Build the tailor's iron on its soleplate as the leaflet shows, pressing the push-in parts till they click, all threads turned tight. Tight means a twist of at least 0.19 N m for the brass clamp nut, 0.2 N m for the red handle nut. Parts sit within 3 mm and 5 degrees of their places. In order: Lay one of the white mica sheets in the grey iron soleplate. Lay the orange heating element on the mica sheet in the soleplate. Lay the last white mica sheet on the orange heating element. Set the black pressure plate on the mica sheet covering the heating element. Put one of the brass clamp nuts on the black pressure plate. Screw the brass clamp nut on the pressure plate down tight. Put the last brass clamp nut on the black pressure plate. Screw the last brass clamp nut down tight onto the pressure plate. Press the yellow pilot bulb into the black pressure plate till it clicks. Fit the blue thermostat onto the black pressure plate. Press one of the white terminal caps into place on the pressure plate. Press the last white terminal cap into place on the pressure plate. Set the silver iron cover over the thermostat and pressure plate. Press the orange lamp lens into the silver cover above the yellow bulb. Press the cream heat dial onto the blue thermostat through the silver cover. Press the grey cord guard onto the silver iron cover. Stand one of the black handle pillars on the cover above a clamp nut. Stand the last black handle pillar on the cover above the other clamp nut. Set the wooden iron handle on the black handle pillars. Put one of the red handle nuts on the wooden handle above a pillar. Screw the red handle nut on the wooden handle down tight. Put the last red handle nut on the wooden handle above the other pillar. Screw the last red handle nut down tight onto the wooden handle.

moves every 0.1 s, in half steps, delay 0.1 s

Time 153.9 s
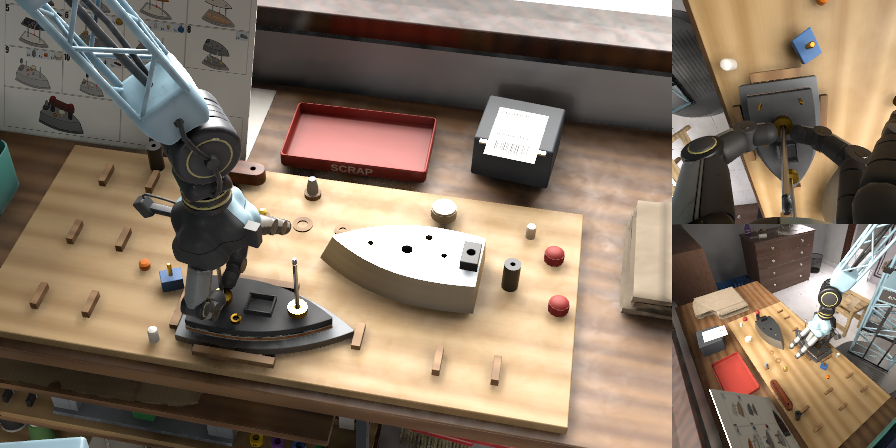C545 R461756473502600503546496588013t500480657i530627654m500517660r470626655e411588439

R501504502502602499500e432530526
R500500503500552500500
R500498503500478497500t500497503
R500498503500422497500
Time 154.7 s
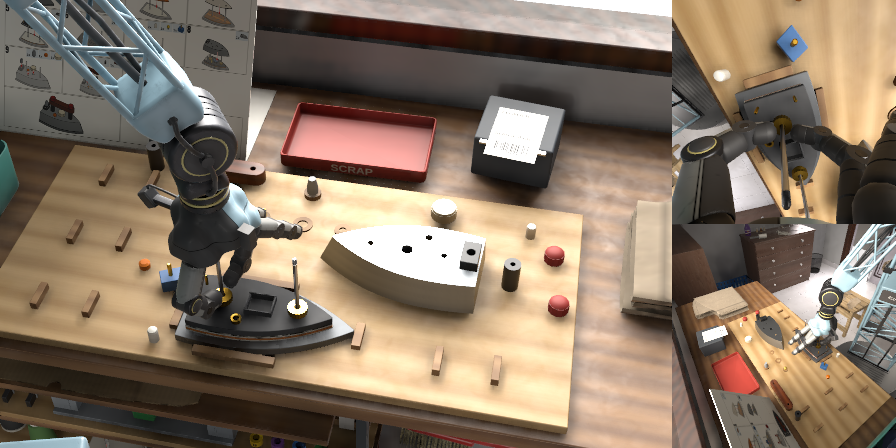C545 R461755474503600504545495589016t500479660i530627654m500518661r470626655e411587438

R498500501500390500500
R500502500500388500500t500498502
R500502500500386500500t500497503e560492480
R499502498501382502500
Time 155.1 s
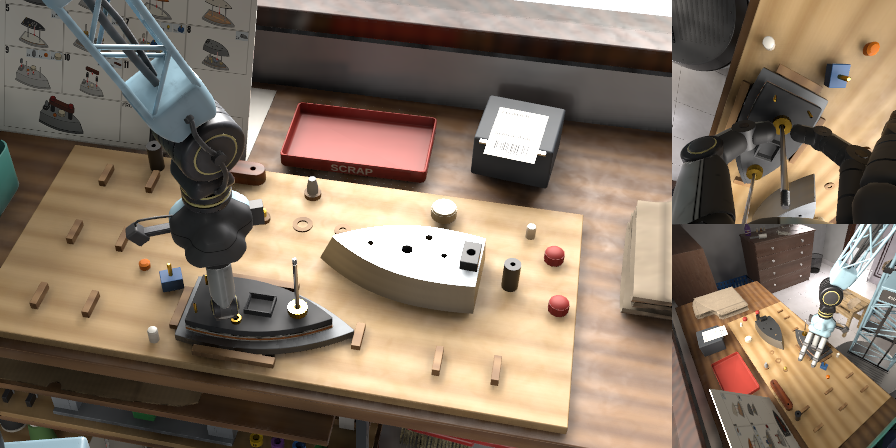C545 R460755474500600504470496595017t500478660i530627654m500518661r470626655e423584433

R499502498501376502500
R499502498500374500500e555500483
R499504498500374500500
R497504500500376500500
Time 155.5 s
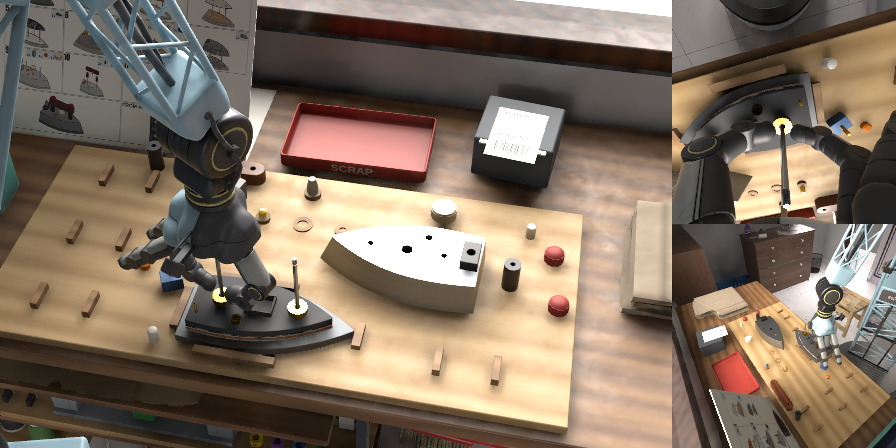C545 R460755473497600503408496540017t500478661i530627654m500518661r470626655e435582429

R502504499498376501500e548506487
R502508499498374501500
R500512500500402500500
R500516500501492502500t500497503e508510511
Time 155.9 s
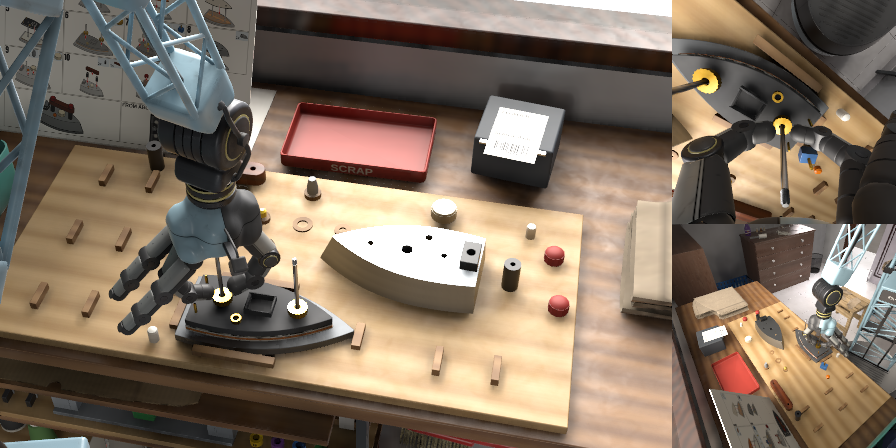C545 R460755473497600499411497455017t500478661i530627654m500518661r470626655e443583426

R497520500500578503500
R496518501498622501500
R498518497497630502500t500497503
R498516497500630503500
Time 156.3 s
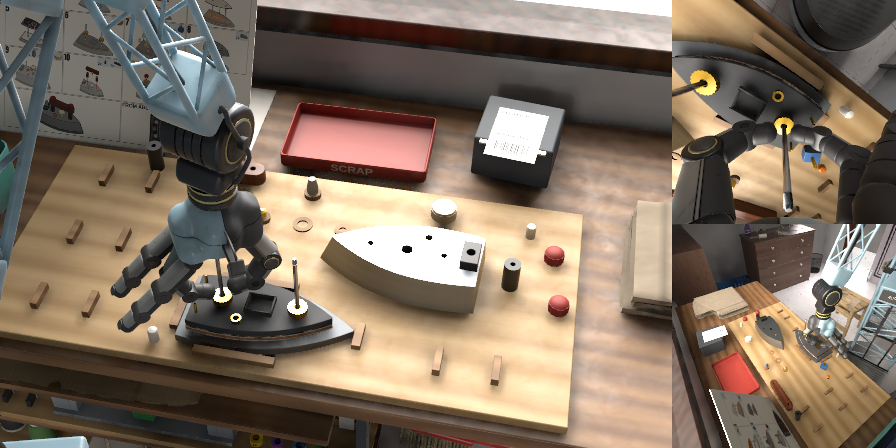C545 R460756474497600501402497480015t500479659i530627654m500518661r470626655e441583427

R496516498500630503500e455510529
R496514498498630501500
R496514501498630501500
R498514501501628502500t500498504
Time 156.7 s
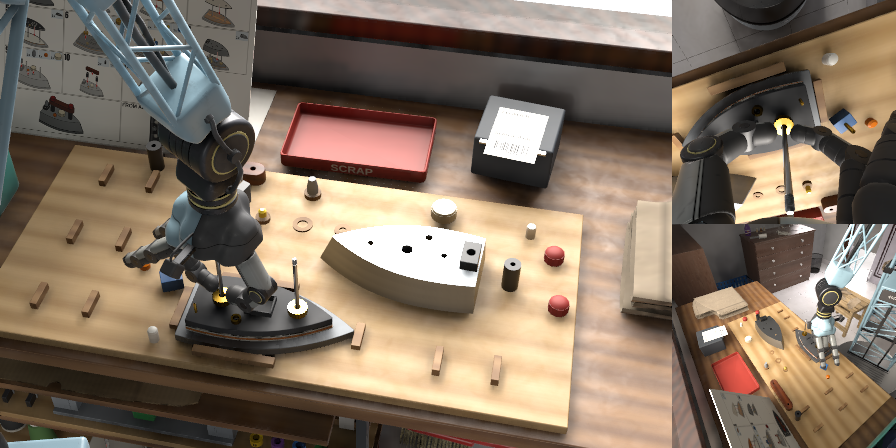C545 R461756474498600504422496563015t500479658i530627654m500518660r470626655e431583431

R498514501501624502500
R498514501500618500500e440520533
R500514503500614500500t500497504e434524535
R500514503500612500500e434528535
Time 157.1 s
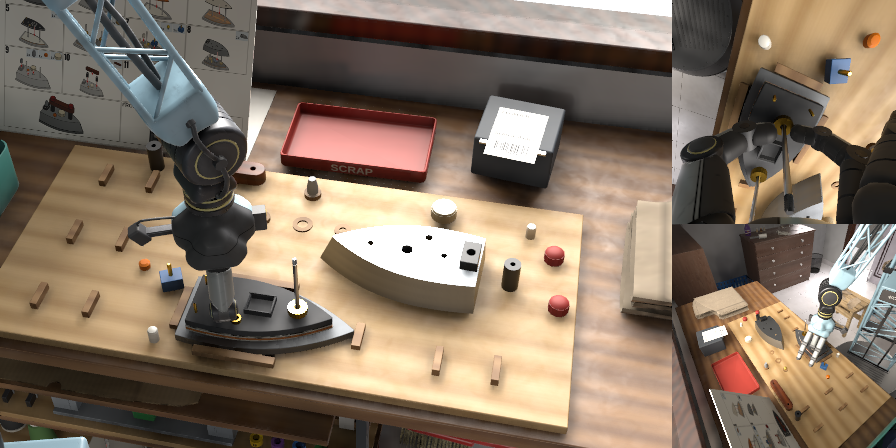C545 R461756474500600504496496600015t500480658i530627654m500518660r470626655e420585436

R500514503500610500500e435530534
R500512503500608500500e434530532
R501508502502604499500e433530531
R501504502502596499500
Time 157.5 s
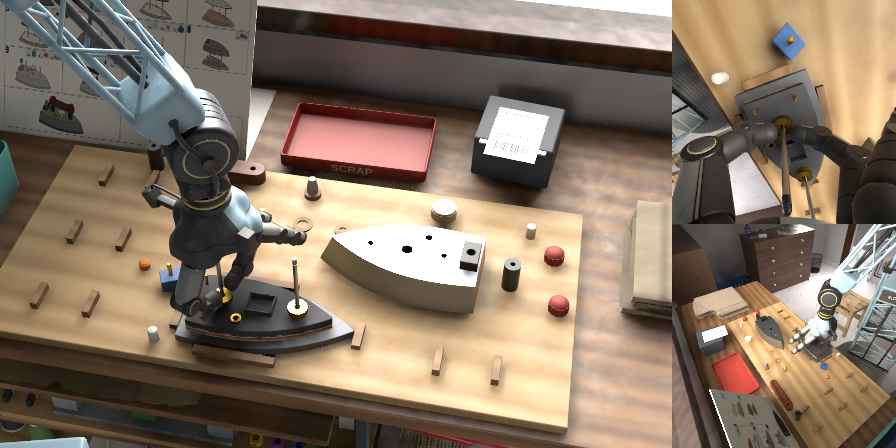C545 R461756473502600503565496576014t500480657i530627654m500517660r470626655e406590441

R500500503500538497500
R498498504500466497500
R500498503502414499500
R501498502500398500500
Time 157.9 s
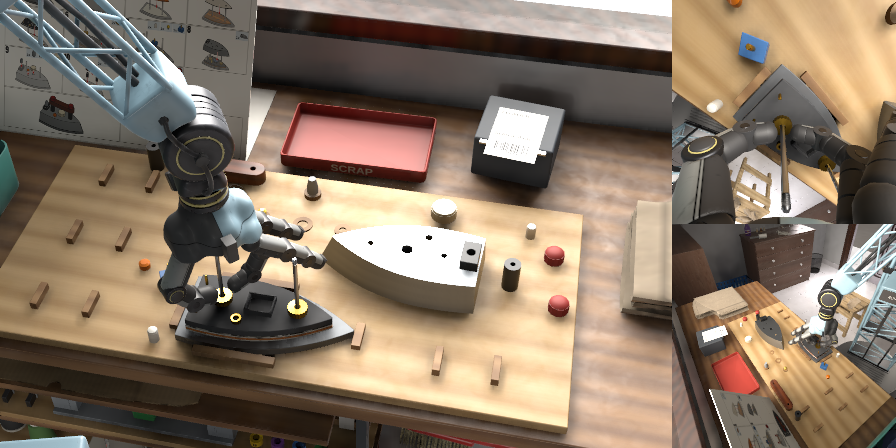C545 R461756474504600502582496557015t500479659i530627654m500518661r470626655e401591442

R501500502500396500500e564478475
R497500502500394500500
R497502500500392500500
R500502500500390500500
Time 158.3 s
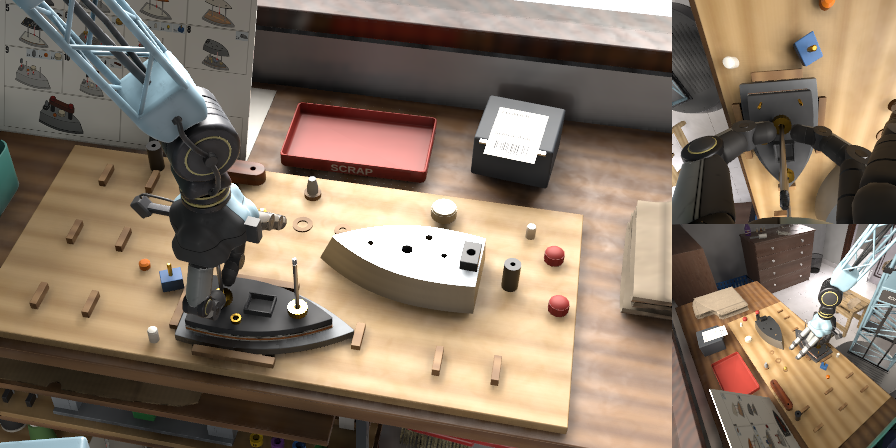C545 R461755474502600504524496597016t500478660i530627654m500518661r470626655e413586437

R500502500500388500500e563488480
R499502498501386502500
R497502500501382502500
R499502498501380502500t500498502e556496481
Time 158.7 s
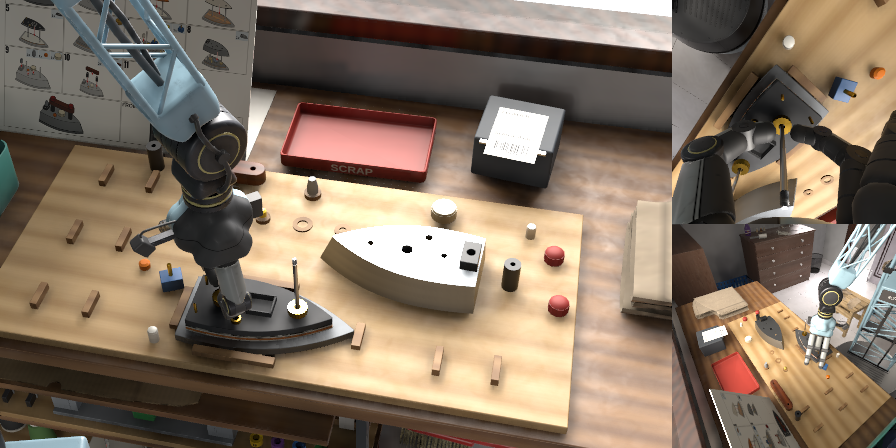C545 R460755474499600504448496586016t500478660i530627654m500518661r470626655e426583432

R499502498500378500500
R499502498500376500500
R502502499500374500500
R502506499500374500500
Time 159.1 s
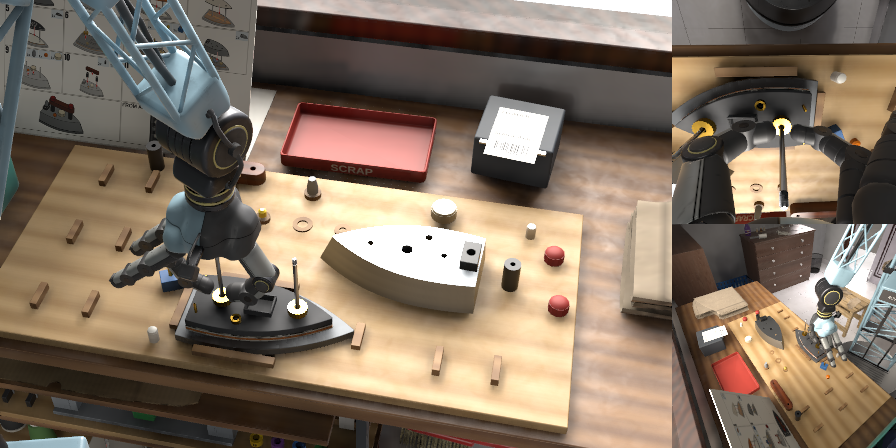C545 R460755473497600502402496517017t500478661i530627654m500518661r470626655e436583429

R499514498500376500500e548512494
R499520498498394501500e541516501
R499518498498438501500e525514506
Rt500498503e513510508
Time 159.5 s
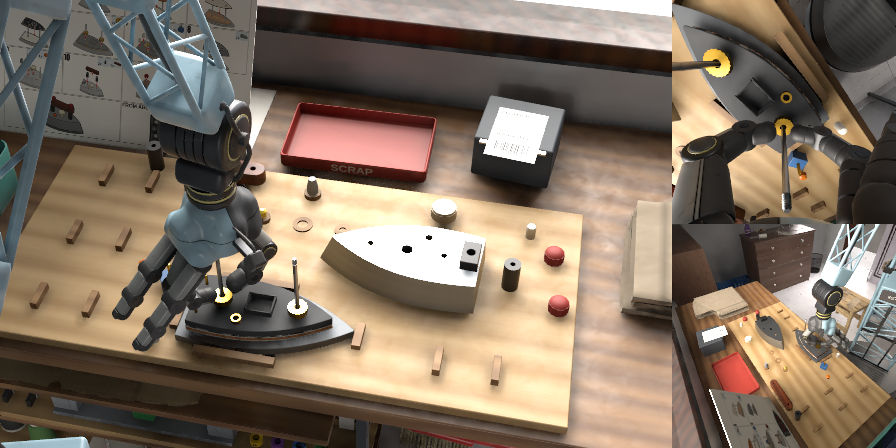C545 R460756473498600499422497438016t500479659i530627654m500518661r470626655e445583426

R495514496
hold
R495514496498504501500
R495514496498540501500
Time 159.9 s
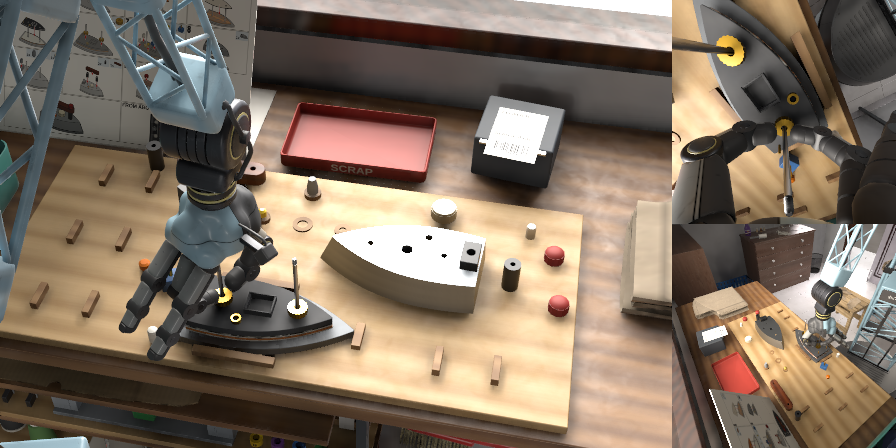C545 R461756474498600499428498431015t500479658i530627654m500518660r470626655e446584426

R495512496500588503500t500498503
R496512498498622504500e462506523
R498512497497630502500e456506528
R496512498497630502500e453508528
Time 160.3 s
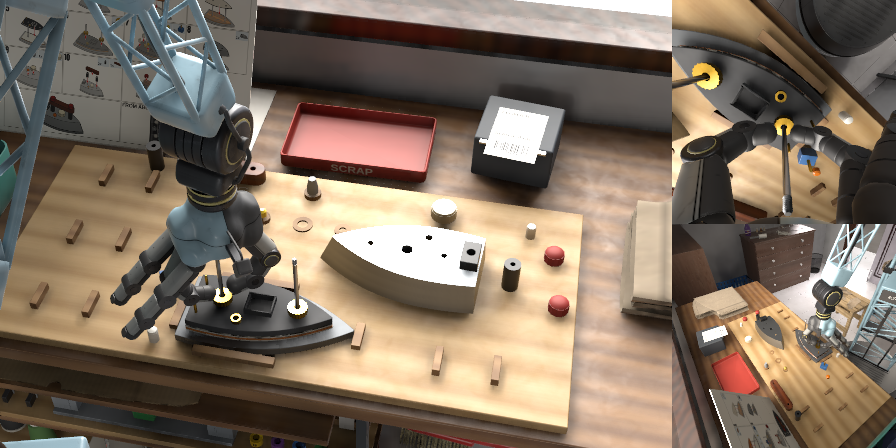C545 R460756474497600501404497472015t500480658i530627654m500518660r470626655e442583427

R496512498498630501500e455508527
R497512500500630503500e452510526
R497512500500630500500
R498512501500628500500
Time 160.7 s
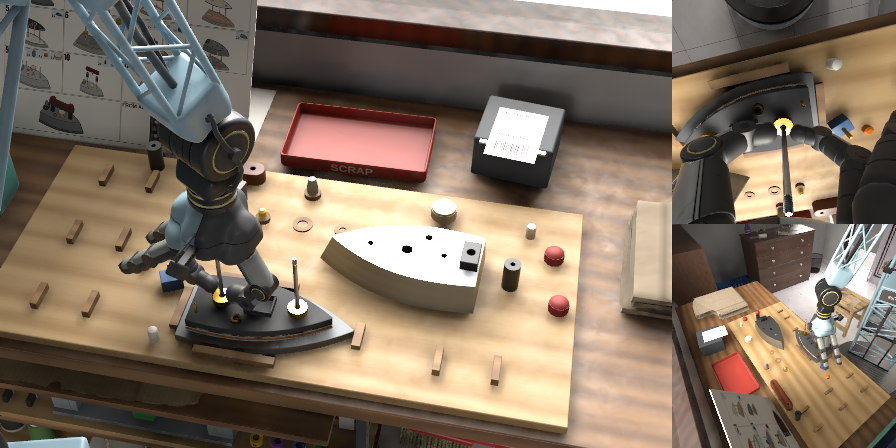C545 R461756474497600503417496556015t500480658i530627654m500517660r470626655e432584431

R498512501500624500500
R500512500501620502500
R500512500500616500500e440520533
R500512500500614500500e434526535
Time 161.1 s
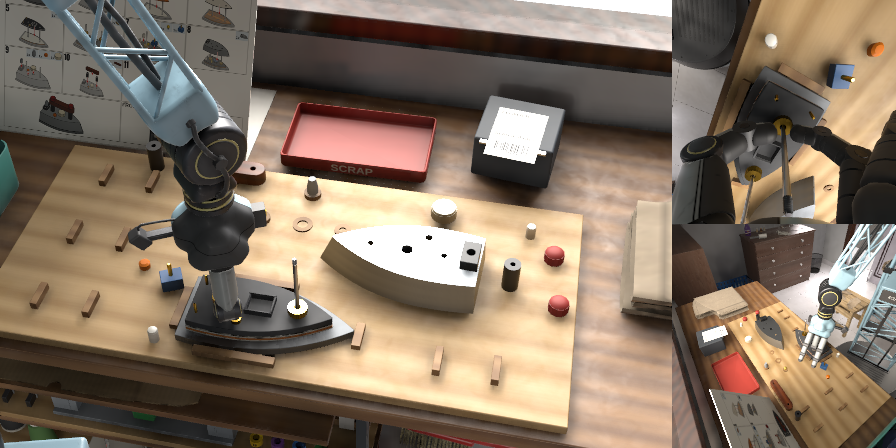C545 R461756474500600505487495599014t500480657i530627654m500517660r470626655e420585435

R500512503500612500500e431528535
R501510502500608500500e434530532
R501506502500604500500e432530529
R498502501502602499500
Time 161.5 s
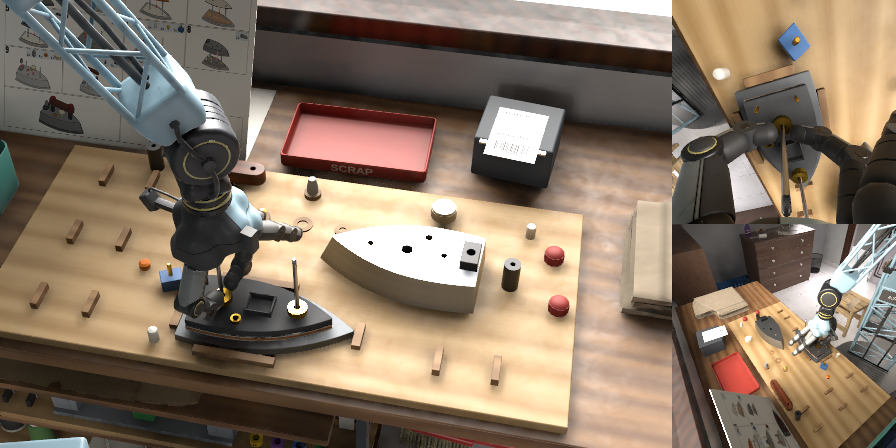C545 R461757473502600503559496581013t500480657i530627654m500517660r470626655e407589441

R498500501502566499500
R498498501500494497500
R500496503499432498500
R500496503500404500500e555472476
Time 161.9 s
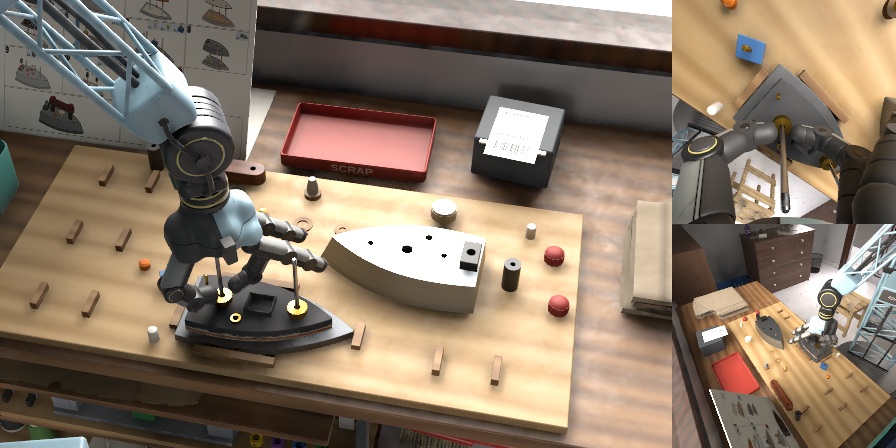C545 R461756473504600502585496552015t500480659i530627654m500518661r470626655e400592443

R500498503500400500500
R498500501502398499500
R498500501502394499500
R499500498500392500500e565484476
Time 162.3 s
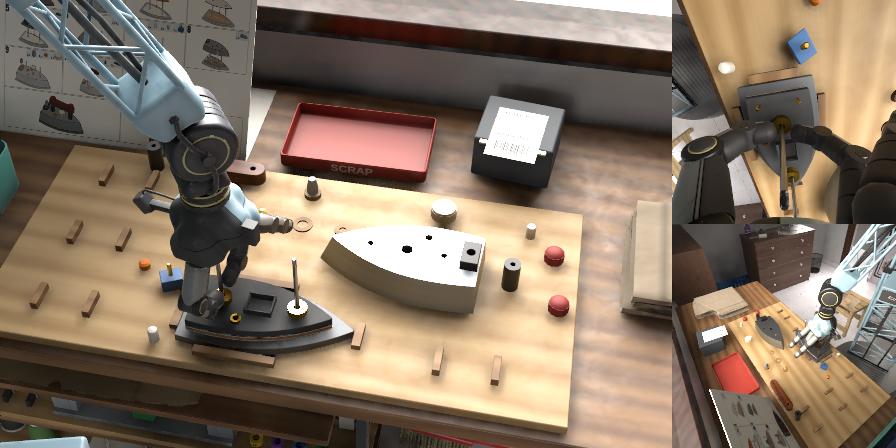C545 R461756474502600504533496594016t500479660i530627654m500518661r470626655e411587438

R499500498498388501500
R497502500500386500500e558490481
R500500500501384502500
R499500498501382502500
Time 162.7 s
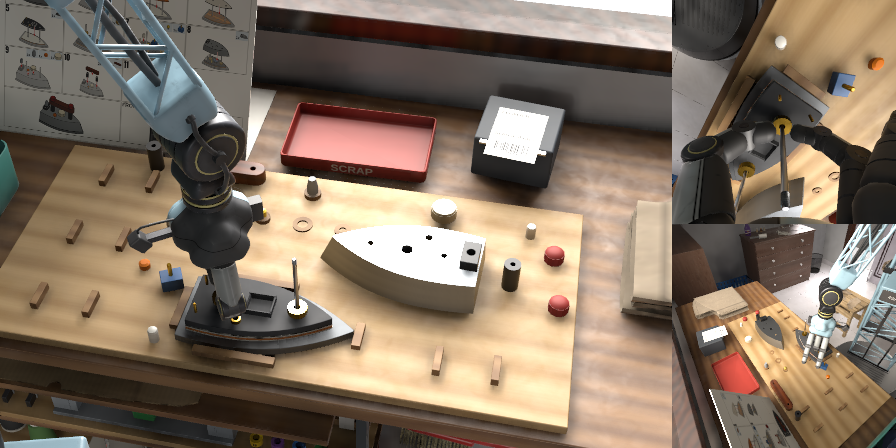C545 R460755474499600504457496590016t500478660i530627654m500518661r470626655e424584433

R499502498500380500500
R499502498500378500500e548500484
R499500498500376500500t500499501
R499500498500374500500t500499502
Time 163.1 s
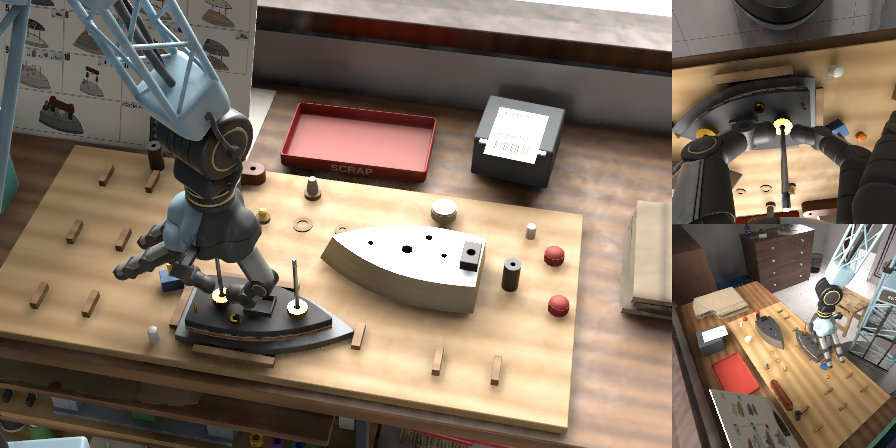C545 R460755473497600502404496528016t500478660i530627654m500518661r470626655e435583429

R500504497500374500500t500498502
R502508499500382500500e542508493
R500514500500454500500e518510507
R498518501498548501500e487510520
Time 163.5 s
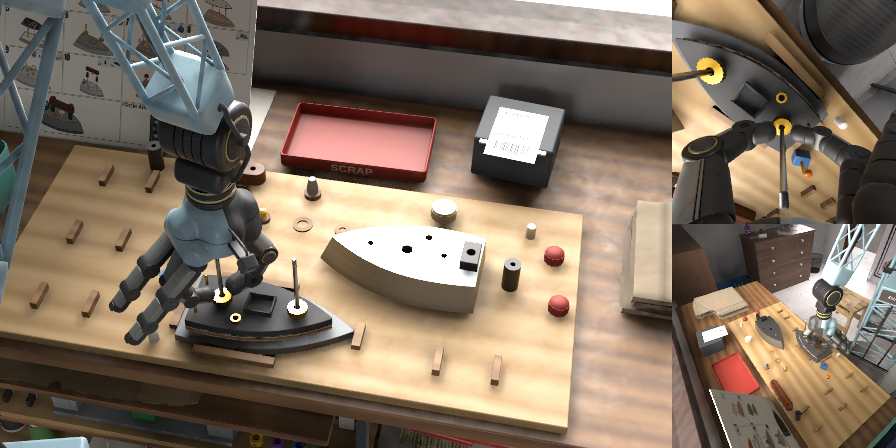C545 R460756473497600499417497445016t500479660i530627654m500518661r470626655e444583426

R497516502498612501500e469510526
R497514500500630503500e462508526
R498514497500632503500t500497504
R498514497498630501500
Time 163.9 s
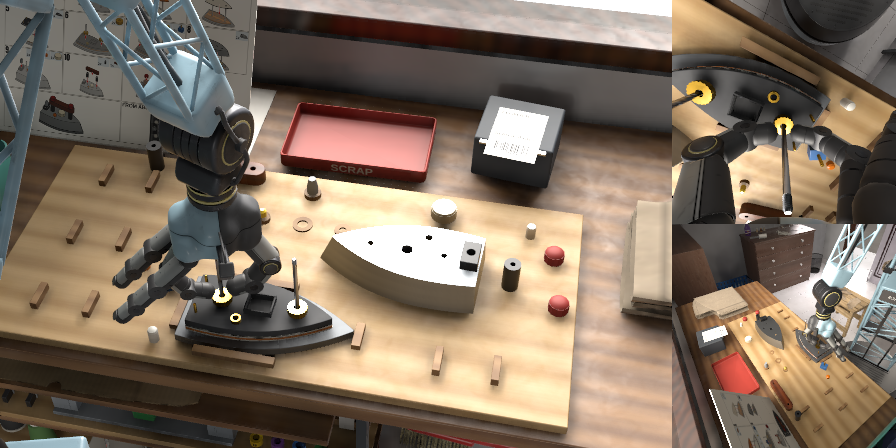C545 R460756474497600501400497493014t500480658i530627654m500518661r470626655e439583429

R498514497498630501500
R498512497500630500500
R500512497501628502500e446514528
R499512498501622502500e442516529
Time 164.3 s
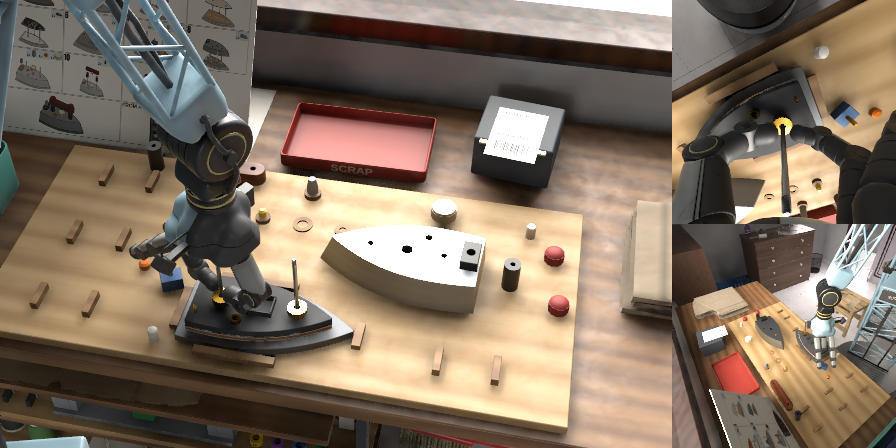C545 R461756474498600504431496572013t500481658i530627654m500517660r470626655e429584433

R497512500500618500500
R497512500500616500500
R499512498500614500500
R497512500501610502500t500497504
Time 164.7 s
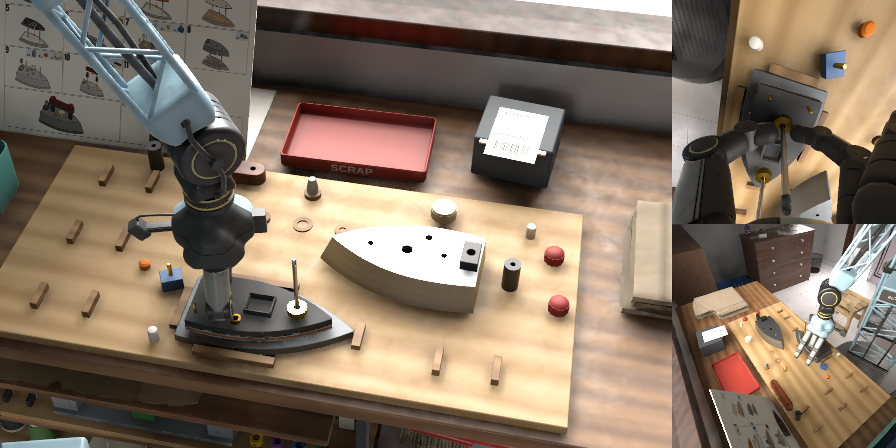C545 R461756474501600504505496600013t500481657i530627654m500517660r470626655e416586437

R498512501500606500500e436530531
R498508501502602499500e433532531
R498504501502598499500e431532527
R500500503502580499500
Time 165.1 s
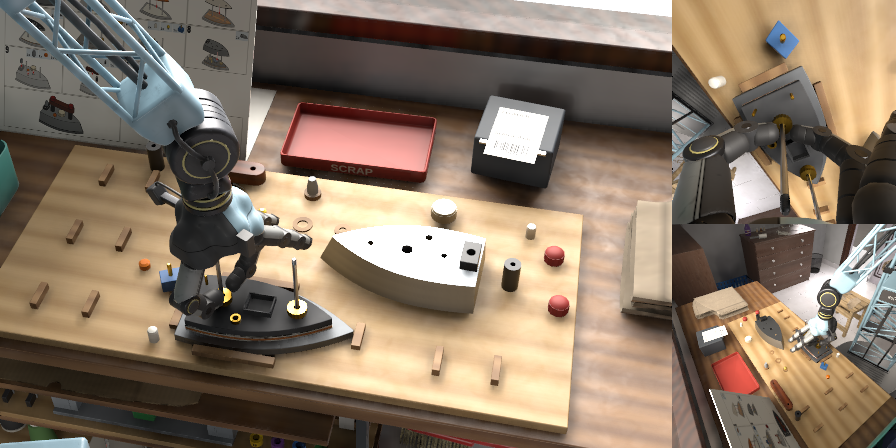C545 R461756473503600503570496572012t500482657i530627654m500517660r470626655e404591442

R501498504502516499500
R498496504500448497500
R500498503502408499500t500497502
R498498501500400500500
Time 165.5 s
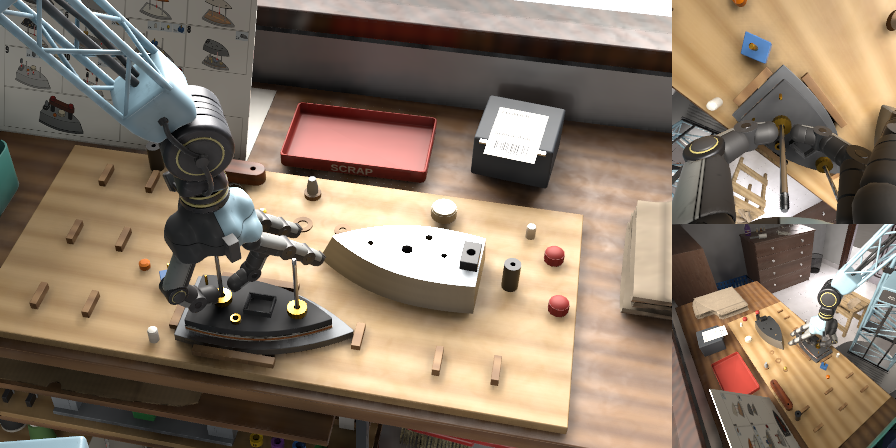C545 R461756474503600503579496561014t500480660i530627654m500518661r470626655e400592442

R500500500500398500500
R498500501500396500500e560480477
R498500501500392500500
R498500501500390500500
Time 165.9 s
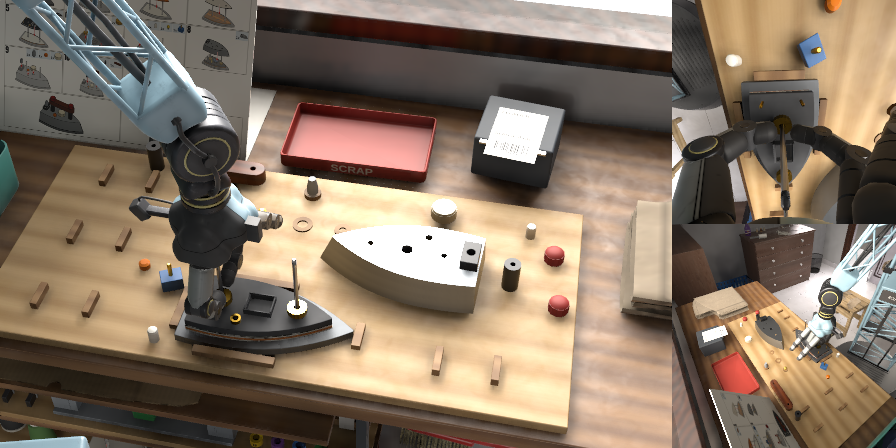C545 R461756474501600504520496598015t500479660i530627654m500518661r470626655e413586437

R500500500500388500500
R499500498501386502500e562490479
R499500498501382502500
R499500498500380500500
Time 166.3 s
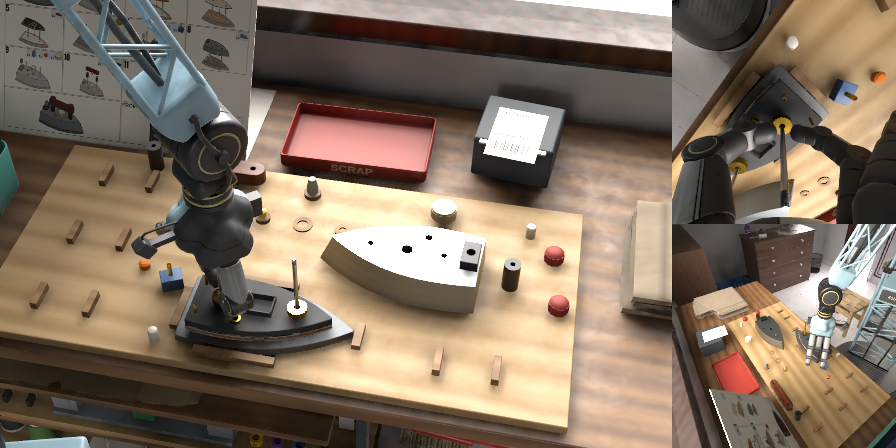C545 R460755474499600504445496583016t500479660i530627654m500518661r470626655e425584433

R499500498500378500500
R499502498500376500500e550500483
R499500498501376502500
R500506497500376500500
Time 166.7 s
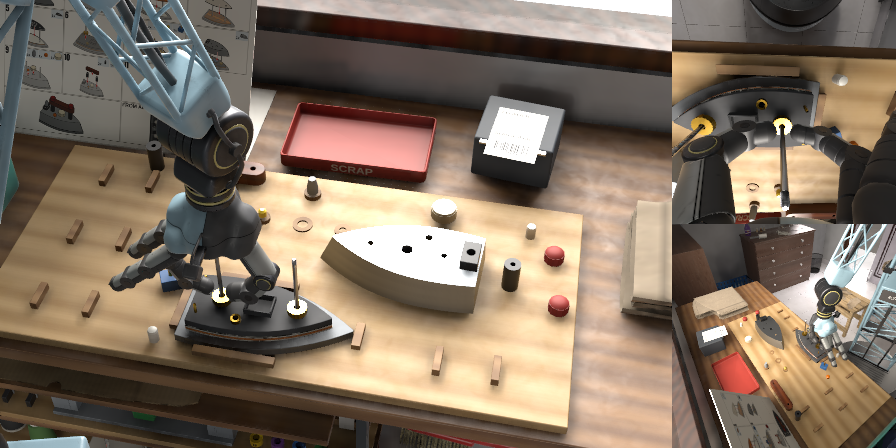C545 R460756473497600501401496513016t500479660i530627654m500518661r470626655e436583429

R502514499500374500500e545510496
R500518497500400500500e535512503
R497516500500448500500e521510504
R497512500e509508506
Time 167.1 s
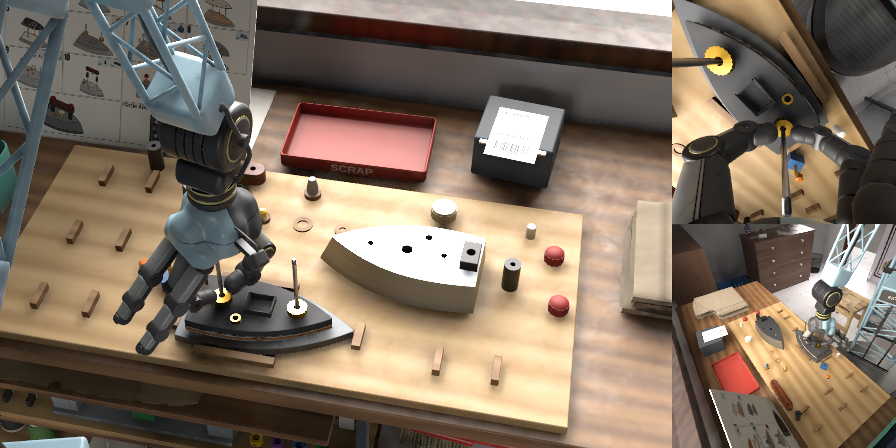C545 R460756473497600498424497435013t500481658i530627654m500518660r470626655e444584427

Re503508508
hold
R497512500498510501500m500501501
R497514500500548503500
